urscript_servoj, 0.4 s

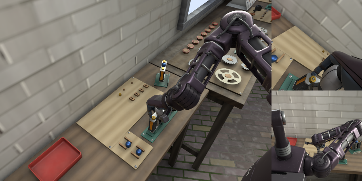R joints 108 39 -125 134 46 -75 114, 436 -110 971, 0 0 -100, 99 -15 0, 8, tips 10 24 105, 16 50 107, 6 38 59, -9 35 52, -18 34 47. Torso joints 695. Base. Camera 223 276 1536, 44 -56 -70, -79 -62 1
servoj([1.8826, 0.6859, -2.1821, 2.3337, 0.8074, -1.3120, 1.9908])
rq_move(230)
set_thumb([0.010, 0.024, 0.105])
set_index([0.016, 0.050, 0.107])
set_middle([0.006, 0.038, 0.059])
set_ring([-0.009, 0.035, 0.052])
set_little([-0.018, 0.034, 0.047])
set_torso([0.695])
set_base([0.000, 0.000, 0.0000])

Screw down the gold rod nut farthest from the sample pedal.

rq_move(255)
set_thumb([0.008, 0.036, 0.104])
set_index([0.020, 0.040, 0.104])
set_middle([0.006, 0.038, 0.058])
set_little([-0.017, 0.034, 0.047])
set_base([0.000, 0.000, 0.0001])
